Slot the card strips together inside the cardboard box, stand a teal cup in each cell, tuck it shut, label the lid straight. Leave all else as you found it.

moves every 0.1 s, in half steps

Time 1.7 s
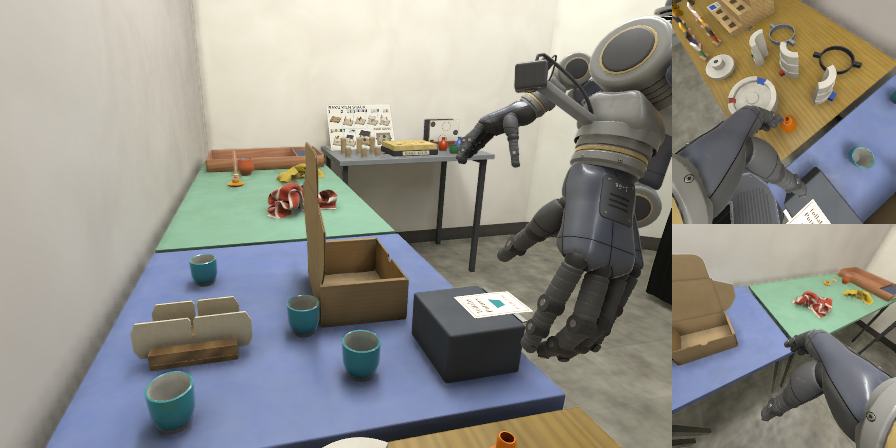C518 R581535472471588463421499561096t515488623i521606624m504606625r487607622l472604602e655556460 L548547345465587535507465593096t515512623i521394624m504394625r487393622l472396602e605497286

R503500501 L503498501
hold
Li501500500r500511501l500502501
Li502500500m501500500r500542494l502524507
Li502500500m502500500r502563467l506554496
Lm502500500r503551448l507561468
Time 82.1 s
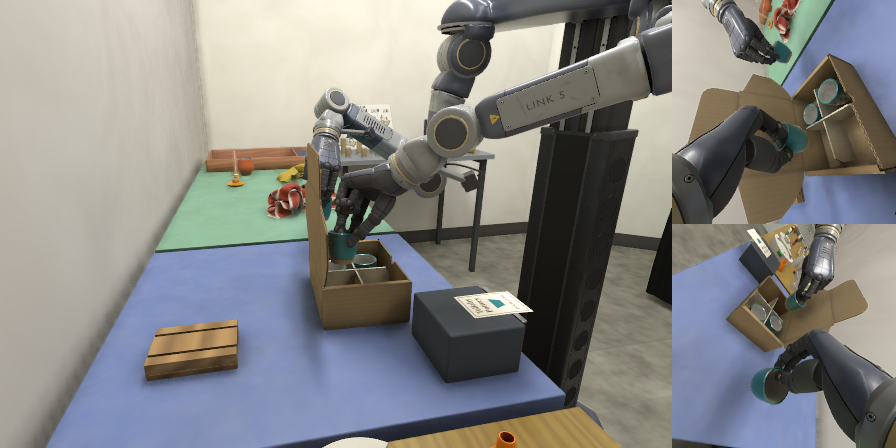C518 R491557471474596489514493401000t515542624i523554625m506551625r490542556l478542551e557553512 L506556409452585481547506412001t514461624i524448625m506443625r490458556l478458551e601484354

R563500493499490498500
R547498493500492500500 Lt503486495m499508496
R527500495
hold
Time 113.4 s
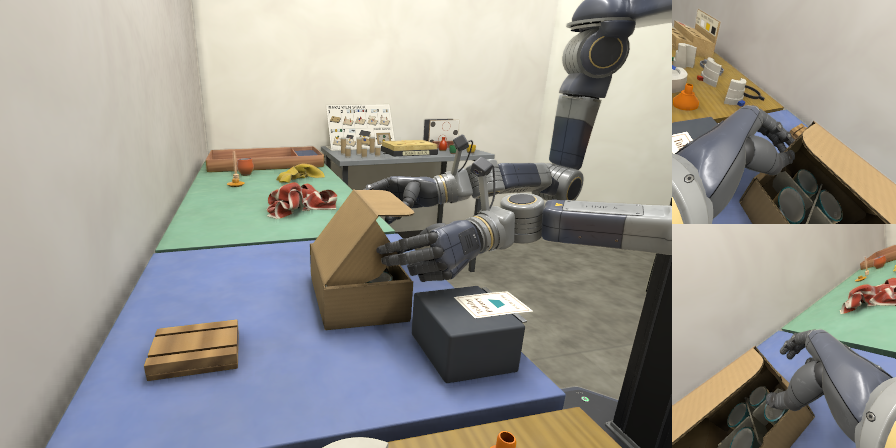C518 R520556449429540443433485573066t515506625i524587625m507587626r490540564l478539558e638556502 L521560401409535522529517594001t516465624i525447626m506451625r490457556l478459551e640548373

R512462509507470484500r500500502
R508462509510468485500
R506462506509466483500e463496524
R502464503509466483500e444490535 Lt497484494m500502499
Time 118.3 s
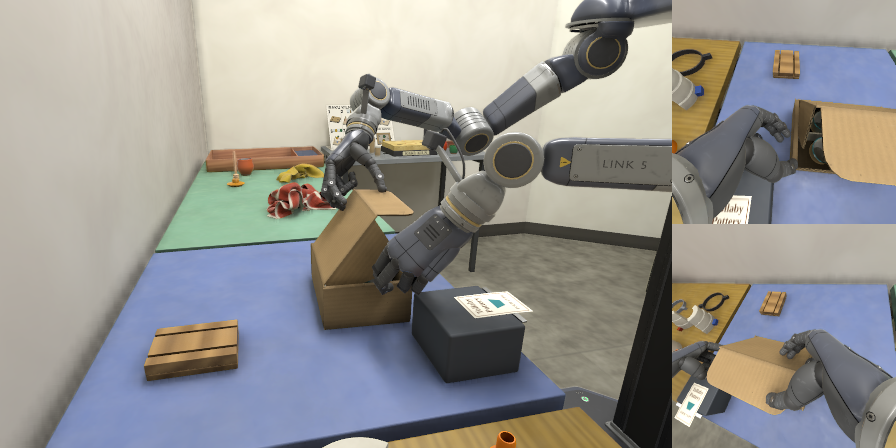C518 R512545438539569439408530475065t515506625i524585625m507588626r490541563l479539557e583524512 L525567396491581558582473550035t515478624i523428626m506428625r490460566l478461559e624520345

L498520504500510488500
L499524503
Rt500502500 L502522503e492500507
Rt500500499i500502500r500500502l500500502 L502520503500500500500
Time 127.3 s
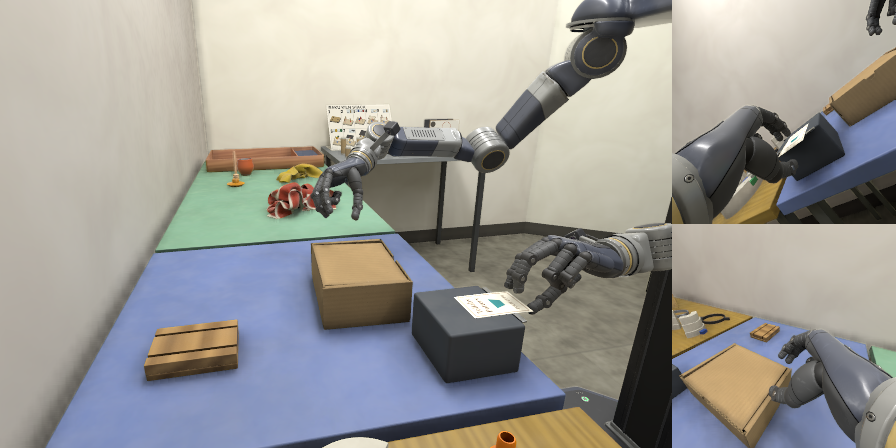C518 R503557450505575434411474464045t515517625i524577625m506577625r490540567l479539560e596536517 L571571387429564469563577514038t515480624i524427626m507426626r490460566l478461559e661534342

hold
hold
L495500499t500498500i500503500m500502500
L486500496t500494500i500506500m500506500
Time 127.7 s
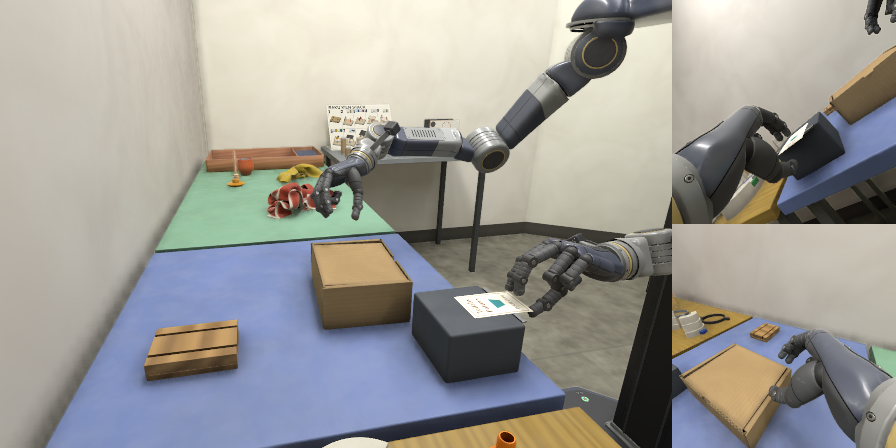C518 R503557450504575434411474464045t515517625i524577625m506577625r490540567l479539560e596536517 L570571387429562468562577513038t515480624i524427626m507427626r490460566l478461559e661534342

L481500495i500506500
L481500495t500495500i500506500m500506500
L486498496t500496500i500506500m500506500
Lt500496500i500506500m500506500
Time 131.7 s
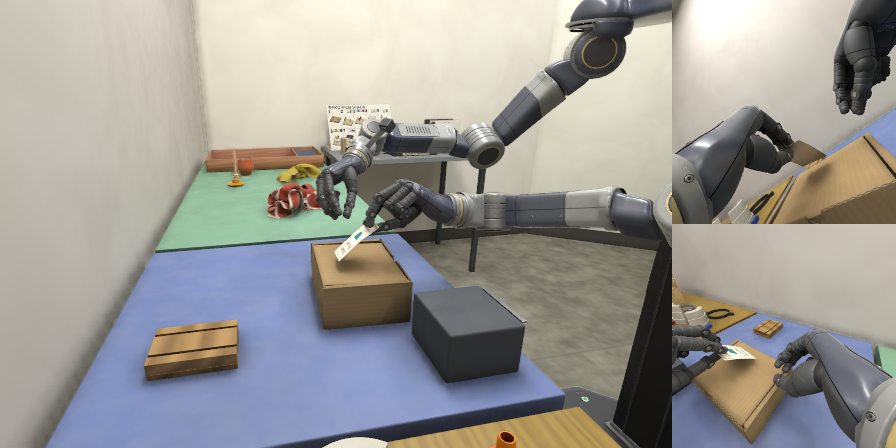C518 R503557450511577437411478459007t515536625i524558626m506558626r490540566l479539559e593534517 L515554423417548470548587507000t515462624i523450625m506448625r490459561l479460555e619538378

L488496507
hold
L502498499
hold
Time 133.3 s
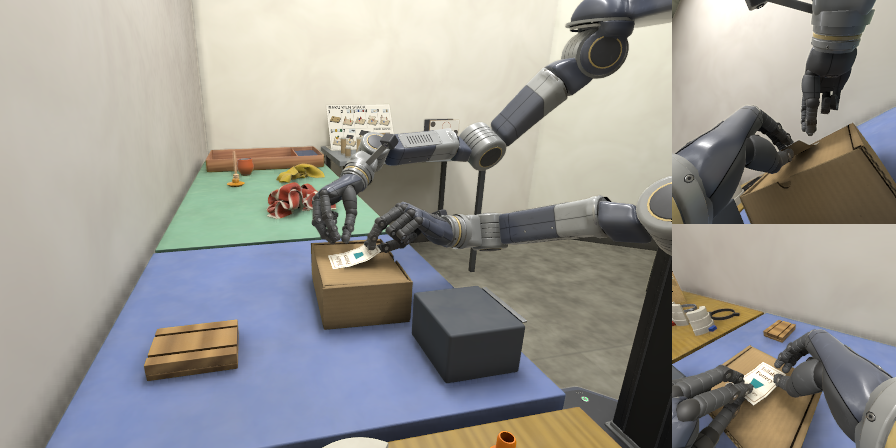C518 R502563430511577437411478459007t515536625i524558626m506558626r490540566l479539559e590533507 L517565424417548473545587518000t515462624i523450625m506448625r490459561l479460555e619540384

L504506500
L503502498
hold
L502498499
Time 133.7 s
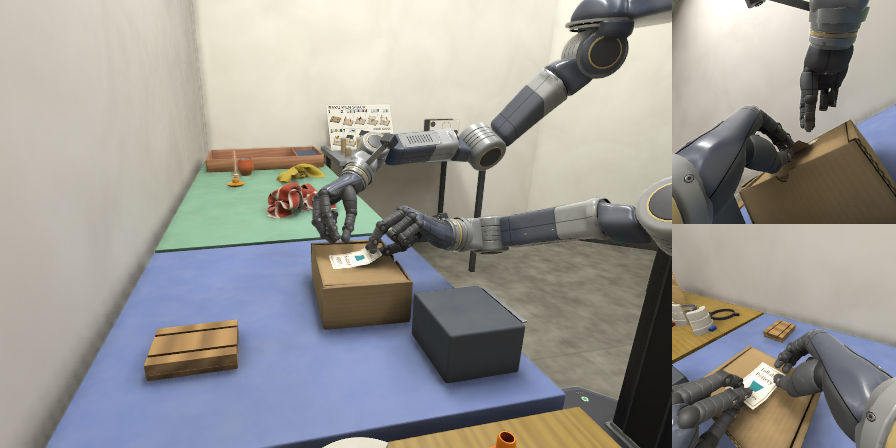C518 R502563430510577437411478459007t515536625i524558626m506558626r490540566l479539559e590533507 L518567424417548473545587518000t515462624i523450625m506448625r490459561l479460555e620540385

R503498498
hold
hold
hold
R503496498
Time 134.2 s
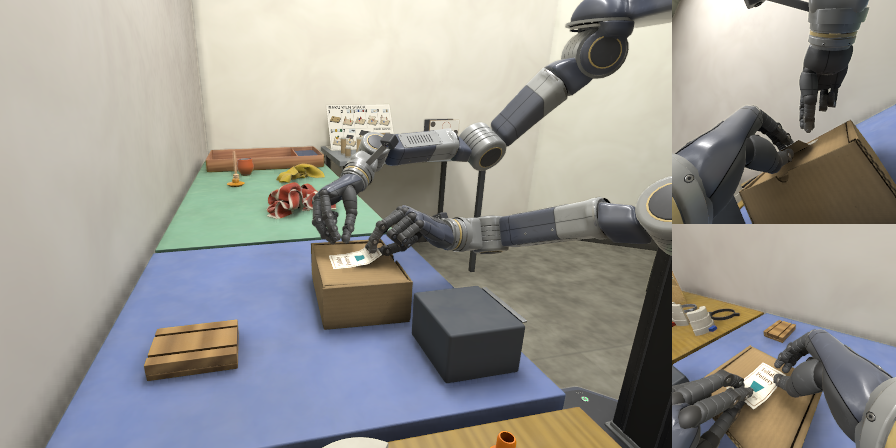C518 R502563430511577437411478459007t515536625i524558626m506558626r490540566l479539559e590533507 L518567424417548472545587518000t515462624i523450625m506448625r490459561l479460555e620540385

hold
hold
hold
R505502488 L501498497t500498500i500501500
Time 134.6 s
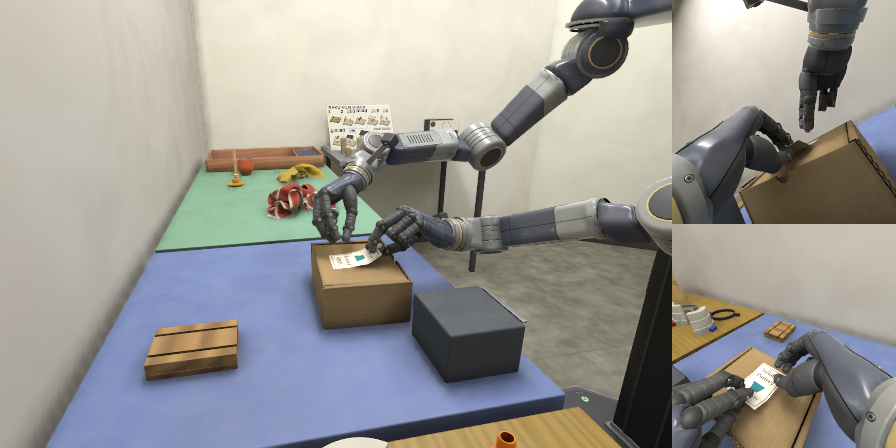C518 R502562430511577437411478459007t515536625i524558626m506558626r490540566l479539559e590533507 L518567424417548472545587518000t515462624i523450625m506448625r490459561l479460555e620540385

R507508477 Lt501500500i500501500m500501500
R510514469 Lt500502500i500498500m500498500
R510518466 L503496498t500503500i500495501m500497500
R507522477 L504494500t500504500i500495500m500495500
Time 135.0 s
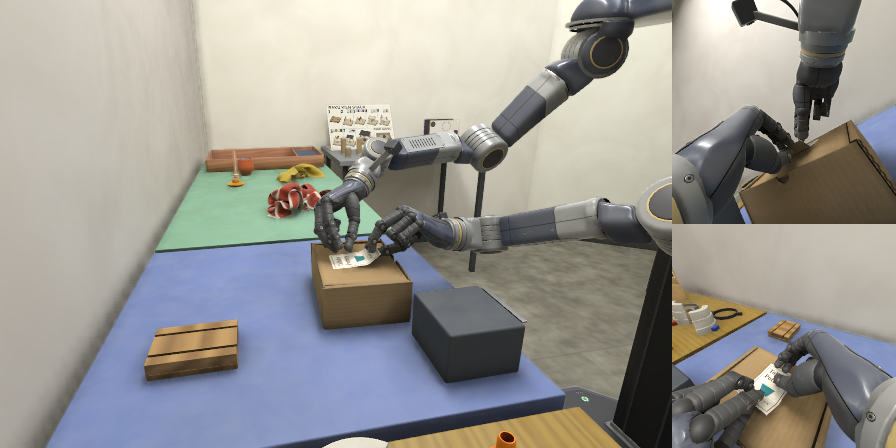C518 R503566424511577437412478459007t515536625i524558626m506558626r490540566l479539559e590533504 L518566424417548472545587518001t515464624i523448625m506446625r490459561l479460555e620540385

R504522491 Lt499506500i500491500m500493500r500500501l500500501
R503516498 Lt500506500r500500502l500501502
R504512500i500500499 L502498499t500505500r500500503l500501503
hold
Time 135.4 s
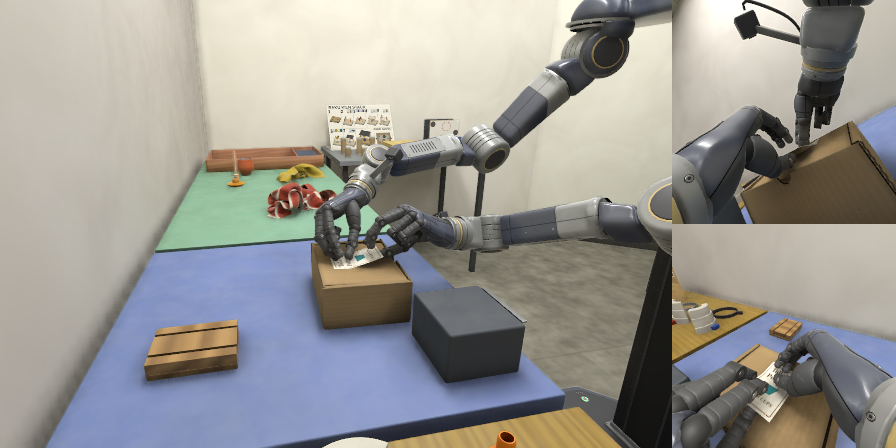C518 R503568423510576436412477459006t516537625i524558626m506558625r490540566l479539559e590533502 L518566424417548472545587518016t515471624i523440625m506440625r491459563l479460557e620540384

Rt499499500 Lr500500502l500500502
L503498501r500500502
L505498501t499500500
L510498501r500501501
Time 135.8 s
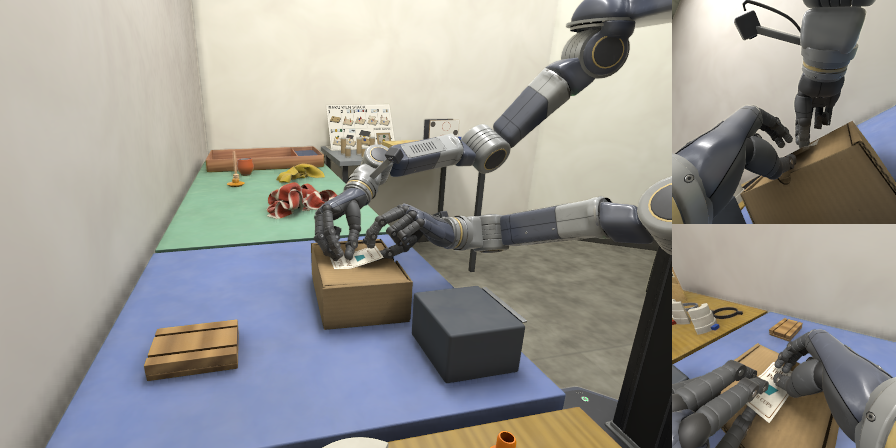C518 R503568423510576436412477459006t516537624i524558625m507557625r490540566l479539559e590533502 L518566424417548472545587518018t515472624i523439626m506439625r491459565l478460559e620540384

Rt499498500 L513498502t499499500
L515498503t499498500
L516498504
Rt498499500 L514498504
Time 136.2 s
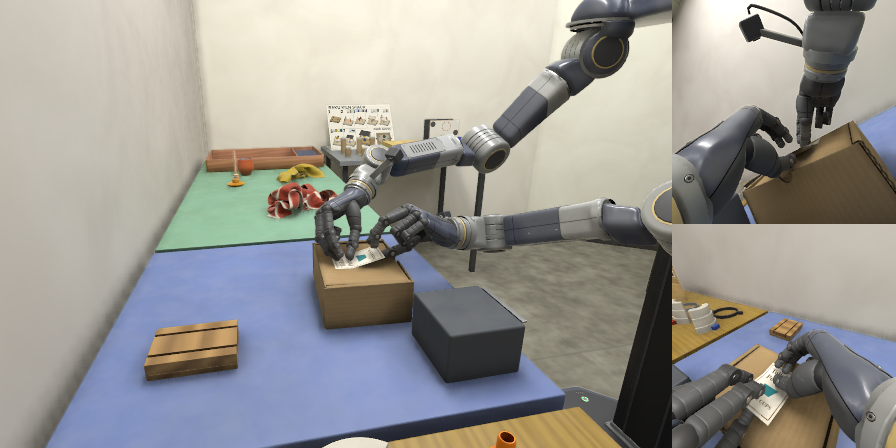C518 R503568423510576436412477459007t516535624i524558625m506556624r490540566l479539559e590534502 L520566424417548472545588518016t515471625i523439626m506439625r491460566l478460559e621541384

Rm499503502 L510500501t500498500
Rm499503502 Lt500497500
Rm499504502
hold
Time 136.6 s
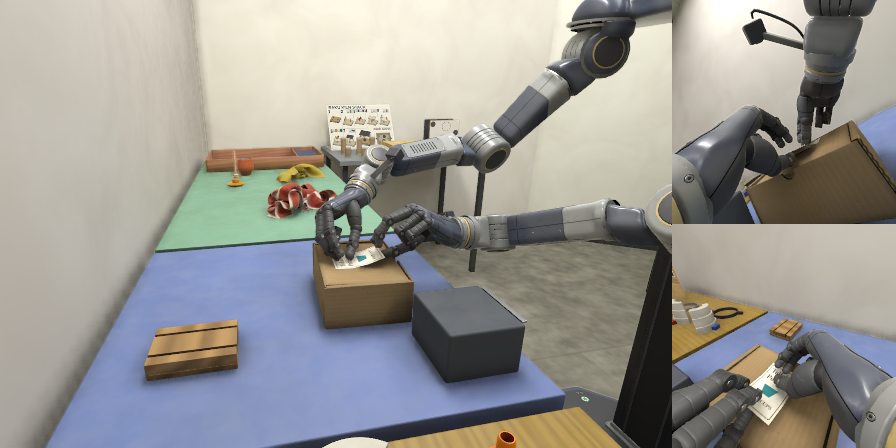C518 R504568423510576436412477459007t515535624i524558625m506556624r490540566l479539559e590533502 L521566424417548472545587518014t515468625i523439626m506439625r491460566l478460559e622541383

Rt499500500m500504503
hold
Rm500505503
Rm500505503 L500500500
Rm500506503 L498500501
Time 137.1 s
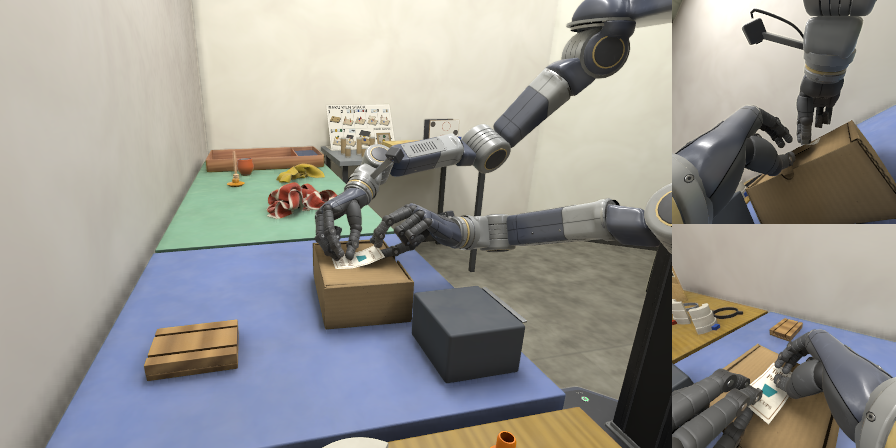C518 R504568423510576436412477459006t515536624i524558625m506556625r490540566l479539559e590533502 L521566424417548472545587518013t515467625i523439626m506439625r491460566l478460559e622541384

hold
hold
Rm501507503
hold
Rt499500501 L504500500
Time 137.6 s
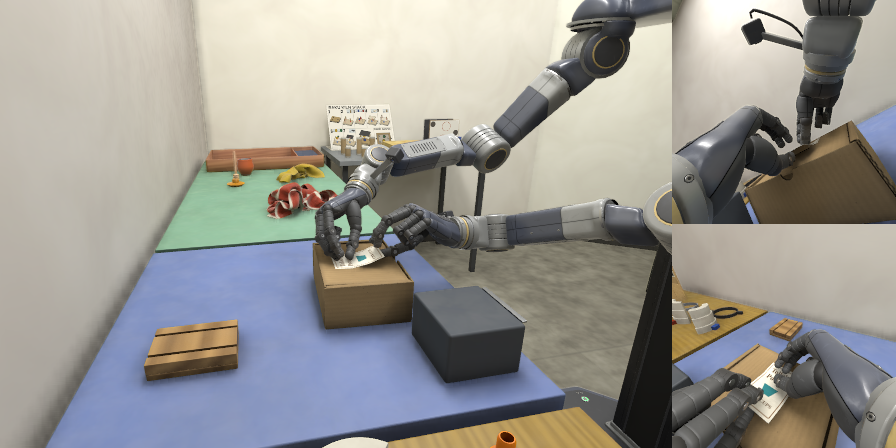C518 R504568423510576436412477459006t515536624i524558625m507557625r490540566l479539559e590533502 L521566425417548472545587518013t515467625i523439626m506439625r491460566l478460559e621541384

Rm500507504 L509500499
L518498499
L527496495
Rt499498500m500507503 L534492482e524510470
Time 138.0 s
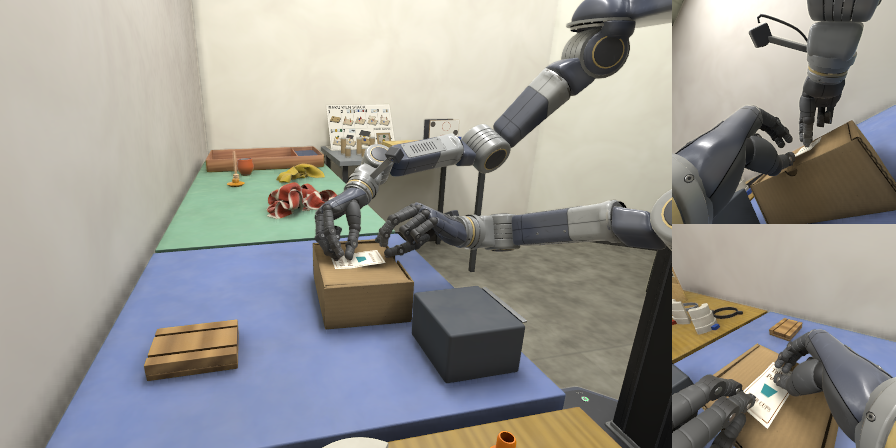C518 R503568423510576436412477459006t515537625i524558625m507557625r490540566l479539559e590533502 L525565424417548473545587518013t515467625i523439626m506439625r491460566l478460559e624543382

R503508498e496496505 L538482462
R506500499 L538474443
R510488501t499498500 L539470433
R523484503m499504502 L540466430
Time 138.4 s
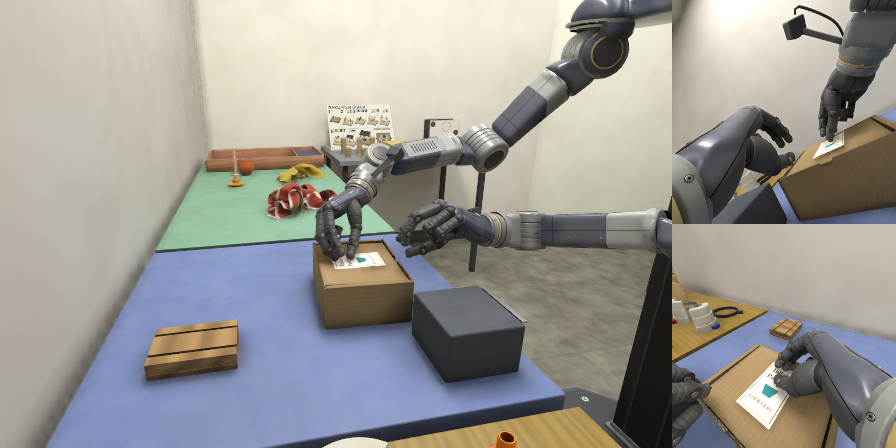C518 R504567423511577437411478459010t514535625i524558625m507563628r490540566l479539559e590533504 L533561413417549473545587518013t515467625i523439626m506439625r491460566l478460559e635546371

R538484506t500500499m500497499 L541464432e563500445
R542494508500502500500m500494497 L536470439
R534506506t501501500 L525480455
R520516502 L514490473
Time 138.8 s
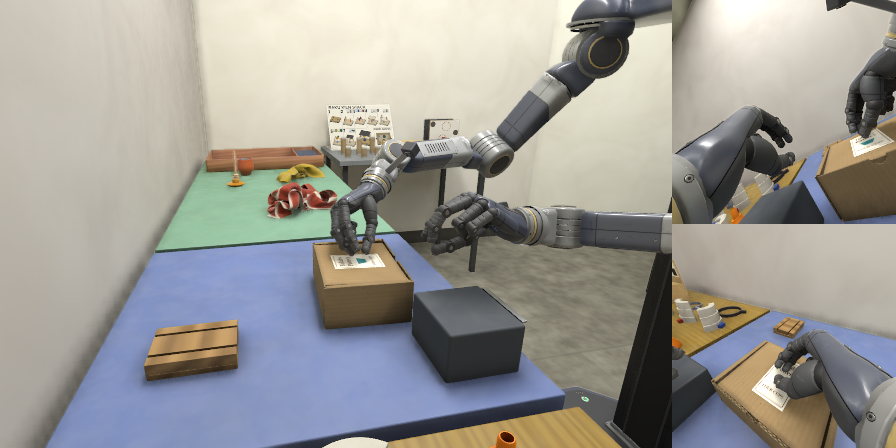C518 R512566424510577437411478460008t515535624i524558625m506559626r490540566l479539559e596538508 L540554401417548473545587518013t515467625i523439626m506439625r491460566l478460559e647545361

R508518502
R503512501
hold
R503498501 L502498499
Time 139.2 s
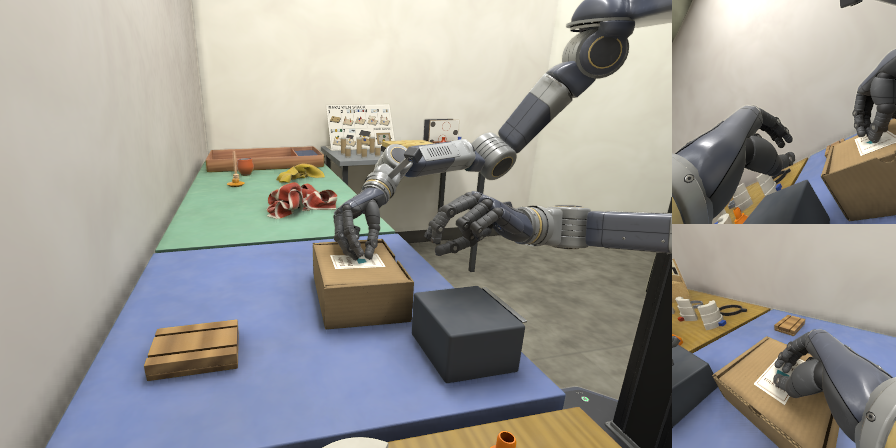C518 R512568424510576436411478460007t515536624i524558625m507558625r490540566l479539559e597539508 L540554400417548473545587518013t515467625i523439626m506439625r491460566l478460559e648545360

R505488501
R513484502
R523488503
R525500504
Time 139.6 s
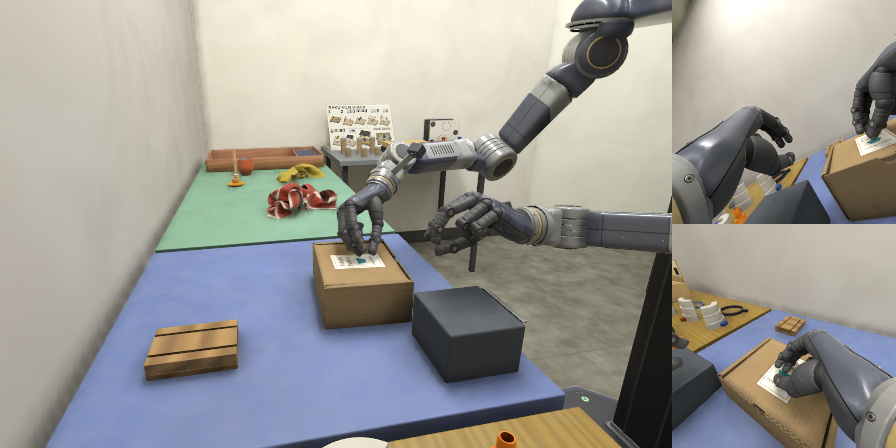C518 R515566424510577437411478460007t515536624i524558625m506558625r490540566l479539559e598540509 L540554399417549473545587518013t515467625i523439626m506439625r491460566l478460559e648545360

R518512503
R508516502
R503512501
hold
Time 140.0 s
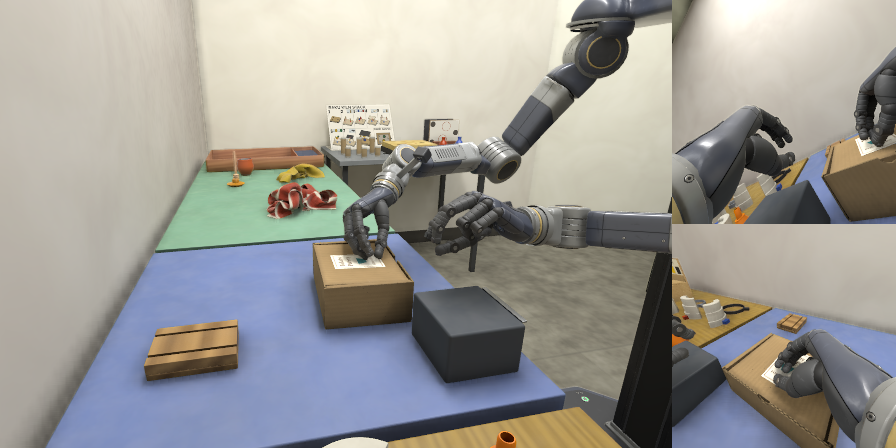C518 R517568425510576436411478460007t515536624i524558625m507558625r490540566l479539559e601542510 L540554399417548472545587518013t515467625i523439626m506439625r491460566l478460559e648545360

R503496501
R501480506
R501462518
R504452539
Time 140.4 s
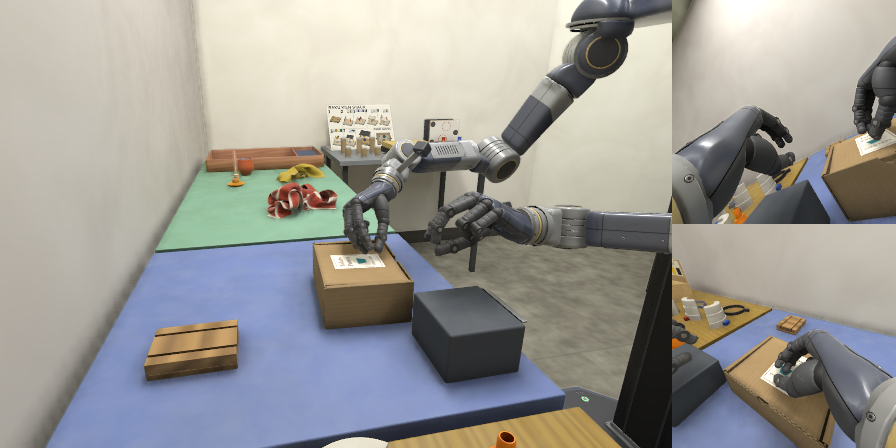C518 R517565427510577437411478460007t515536624i524558625m506558625r490540566l479539559e600541511 L540554399417549473545587518013t515467625i523439626m506439625r491460566l478460559e648545360

R508452565e510498536
R508454585
R508456593
R507464579
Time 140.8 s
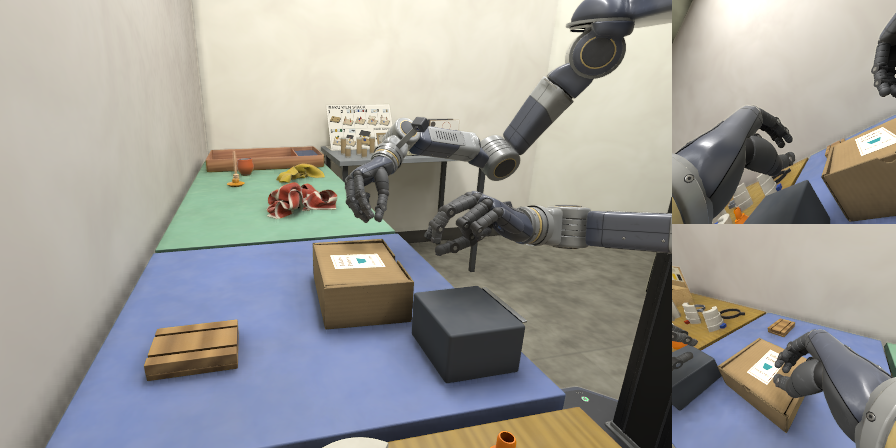C518 R518555444510577437411478460007t515536624i524558625m506558625r490540566l479539559e604542519 L540554400417548473545587518013t515467625i523439626m506439625r491460566l478460559e648545360

R504474558
R504484535
hold
hold
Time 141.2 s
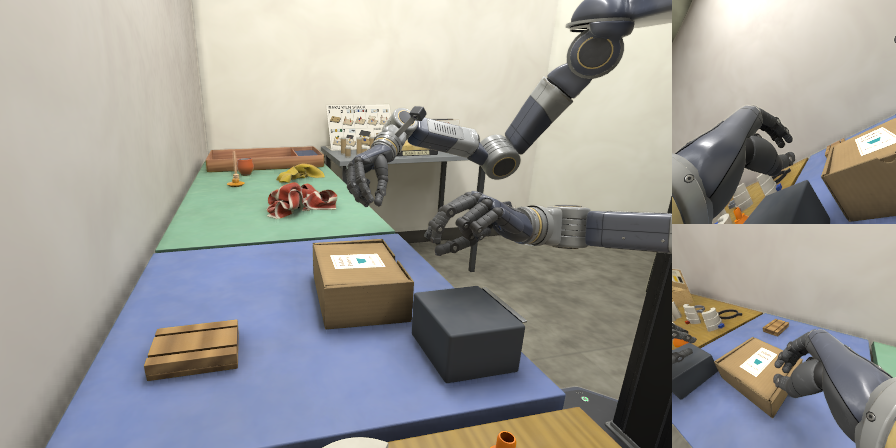C518 R519551452510577437411478460007t515536624i524558625m506558625r490540566l479539559e606542522 L540554400417548472545587518013t515467625i523439626m506439625r491460566l478460559e648545360

R502498499
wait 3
L504498500
R501500502
hold
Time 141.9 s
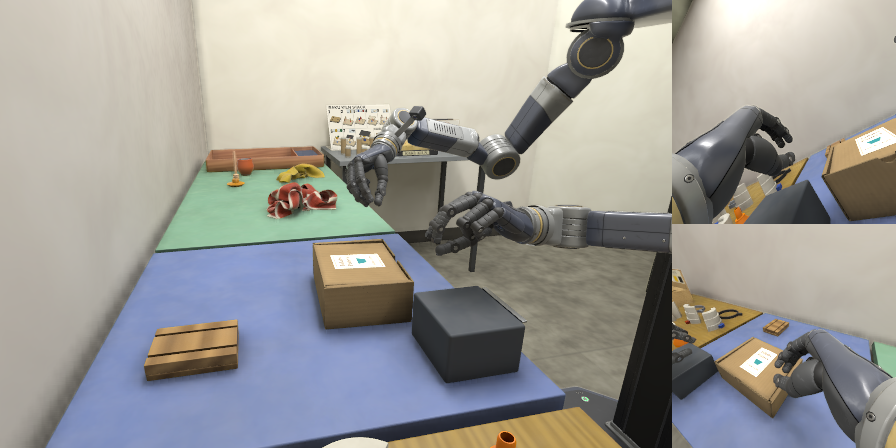C518 R519551452510577437411478460007t515536624i524558625m506558625r490540566l479539559e606542522 L541554400417548472545587518013t515467625i523439626m506439625r491460566l478460559e648545360

hold
R502498499
Rt500495500i500504500m500504500 Lt500504500i501496500m501496500
R506494503t500487500i500513500m500513500 L503494498t500512500i501487500m501487500
R510490508t500479500i500520500m500520500 L508490493t500518500i500482500m500482500
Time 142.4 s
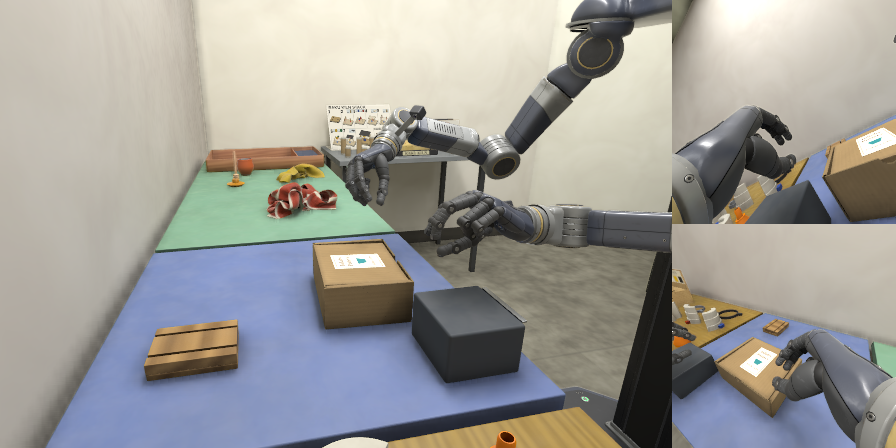C518 R519551453510577437411478460023t515528625i524566625m506566625r490540566l479539559e606542522 L541553399417549473545587518028t515475625i524431626m507431625r491460566l478460559e648545359

R516482516i500517500 L512484488i500486500m500486500
R523476519m500509500 L514476485
R527470526i500503500 L518470480
R531466528 L521466476
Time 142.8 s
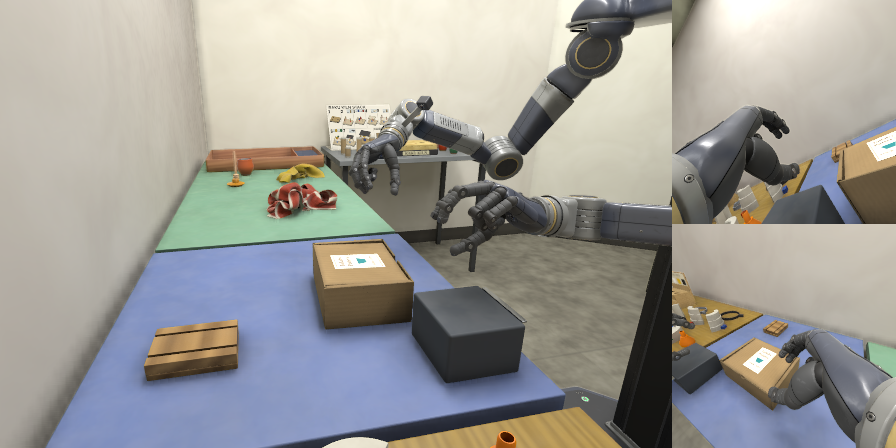C518 R524545458510577437411478460050t515514624i524579625m507579625r490540566l479539559e609543524 L544548395417548472545587518050t515486625i524421626m506421625r491460566l478460559e651544356

R528468528e513500518 L519468477
R523474524 L516474484
R517482518 L512482488
R513488511 L508488493
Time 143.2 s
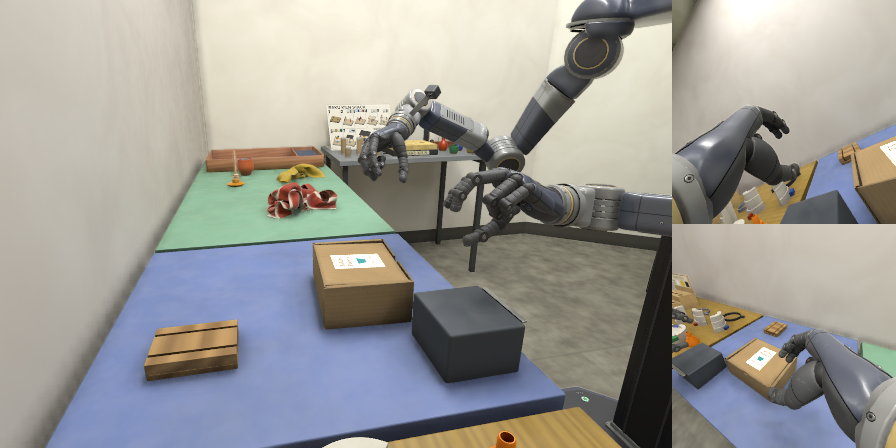C518 R528540462510577437411478460050t515514624i524579625m507579625r490540566l479539559e611543526 L547543392417549473545587518051t515486625i524421626m506421625r491460566l478460559e654542352

L504492495
R503496501
hold
L502500499
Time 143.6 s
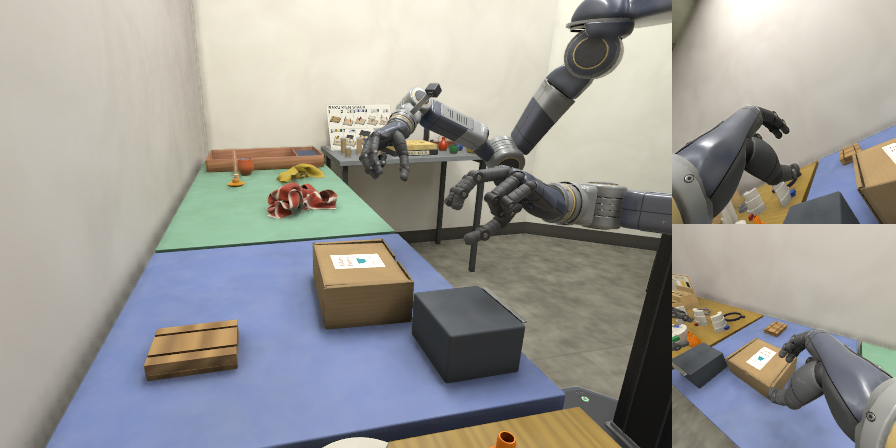C518 R528540463510577437411478460050t515514624i524579625m507579625r490540566l479539559e612543527 L547543392417549473545587518051t515486625i524421626m506421625r491460566l478460559e654541351

hold
hold
hold
hold
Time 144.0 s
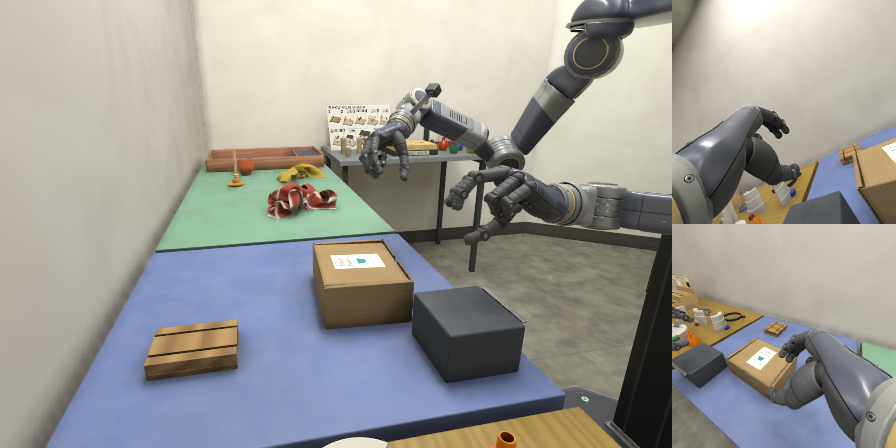C518 R528540463510577437411478460050t515514624i524579625m507579625r490540566l479539559e612543527 L547543392417548472545587518051t515486625i524421626m506421625r491460566l478460559e654541351

done
